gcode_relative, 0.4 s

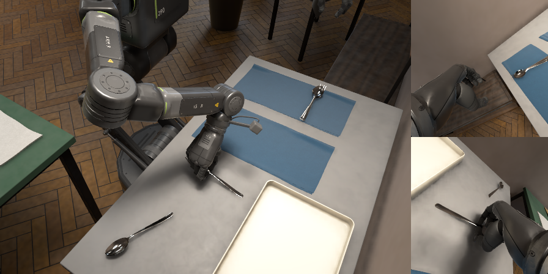R 408 -341 18, 0 0 -100, -11 -99 0, 0, tips 18 34 106, 19 55 108, 6 44 70, -10 40 62, -21 39 56. L 529 300 244, 0 0 -100, -100 6 0, 39, tips 15 -20 124, 21 -74 125, 4 -75 125, -12 -75 122, -27 -77 109. Base. Camera 640 -800 767, -30 58 -75, 88 48 1

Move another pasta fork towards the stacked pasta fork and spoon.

T1 G91 G1 X0.2 Y-0.4 Z20.6 A0.0 B0.0 C0.0 S0.0
T1 M100 (middle) -0.3 0.0 -1.3
T1 M100 (ring) 0.1 0.9 -1.0
T1 M100 (little) -0.1 1.0 -0.9
T2 G91 G1 X0.0 Y0.0 Z0.0 A0.0 B0.0 C0.0 S39.7
